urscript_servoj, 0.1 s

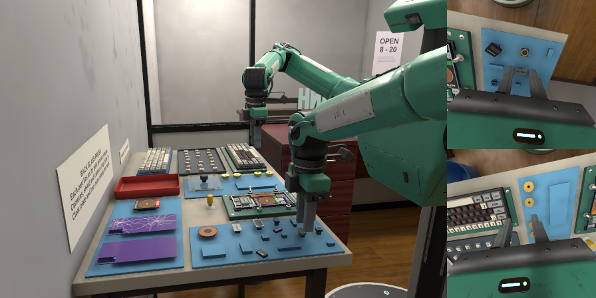R joints 132 51 -123 124 -68 78 -118, 458 -235 118, 0 0 -100, -2 100 0, 36. L joints 122 40 -122 127 104 -68 79, 440 159 37, 0 0 -100, -2 100 0, 29. Torso joints 464. Base. Camera 692 735 377, -12 -95 -27, -99 13 -1
servoj([2.3080, 0.8936, -2.1393, 2.1611, -1.1809, 1.3674, -2.0640]) # right
rq_move(171) # right
servoj([2.1258, 0.6933, -2.1321, 2.2230, 1.8068, -1.1787, 1.3802]) # left
rq_move(188) # left
set_torso([0.464])
set_base([0.000, 0.000, 0.0000])

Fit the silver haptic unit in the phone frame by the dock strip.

servoj([2.3078, 0.8934, -2.1393, 2.1601, -1.1808, 1.3676, -2.0646]) # right
servoj([2.1220, 0.6925, -2.1344, 2.2235, 1.8011, -1.1760, 1.3815]) # left
set_base([0.000, 0.000, -0.0002])
